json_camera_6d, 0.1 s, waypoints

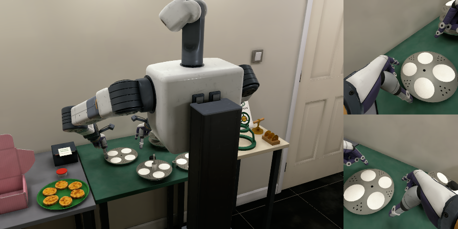R -183 151 1813, -27 91 30, -32 -38 87, 70, tips 15 -12 123, 15 101 125, 6 44 74, -10 40 66, -22 39 59. L -355 199 1781, 25 86 44, 19 40 -90, 72, tips 15 12 123, 15 -105 124, 6 -44 74, -10 -40 66, -21 -39 59. Base. Camera 937, 1 -92 -39
{"right": {"position": [-0.183, 0.151, 1.813], "rotation": [-0.910, -0.134, -0.392, -0.318, -0.381, 0.868], "gripper": 0.070, "thumb": [0.015, -0.012, 0.123], "index": [0.015, 0.101, 0.125], "middle": [0.006, 0.044, 0.074], "ring": [-0.010, 0.040, 0.066], "little": [-0.022, 0.039, 0.059]}, "left": {"position": [-0.355, 0.199, 1.781], "rotation": [0.949, -0.310, 0.065, 0.191, 0.398, -0.897], "gripper": 0.072, "thumb": [0.015, 0.012, 0.123], "index": [0.015, -0.105, 0.124], "middle": [0.006, -0.044, 0.074], "ring": [-0.010, -0.040, 0.066], "little": [-0.021, -0.039, 0.059]}, "base": [0.000, 0.000, 0.000]}

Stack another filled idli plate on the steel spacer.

{"right": {"position": [-0.187, 0.158, 1.815], "rotation": [-0.910, -0.134, -0.392, -0.317, -0.383, 0.868], "gripper": 0.070, "thumb": [0.015, -0.012, 0.123], "index": [0.015, 0.105, 0.124], "middle": [0.006, 0.044, 0.073], "ring": [-0.010, 0.041, 0.066], "little": [-0.021, 0.039, 0.059]}, "left": {"position": [-0.362, 0.200, 1.782], "rotation": [0.949, -0.308, 0.072, 0.195, 0.390, -0.900], "gripper": 0.071, "thumb": [0.015, 0.012, 0.123], "index": [0.015, -0.106, 0.124], "middle": [0.006, -0.044, 0.074], "ring": [-0.010, -0.040, 0.066], "little": [-0.021, -0.039, 0.059]}, "base": [0.000, 0.000, 0.000]}
